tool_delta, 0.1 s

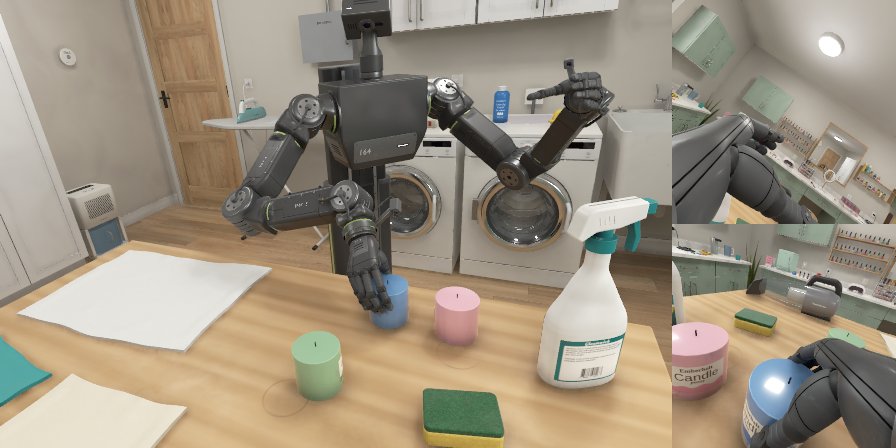R 63 415 616, 42 87 -26, -29 -14 -95, 65, tips 13 -1 105, 18 77 105, 3 77 105, -10 73 102, -23 75 91. L 372 98 744, -96 0 -28, -27 33 91, 81, tips 13 10 103, 18 -89 104, 3 -89 105, -11 -90 102, -24 -88 86. Camera 467, -3 40 92, 100 8 0

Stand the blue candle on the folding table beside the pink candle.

R498500503500500500485t502546494i499477499m501487499r500495500 L500500500500500500500
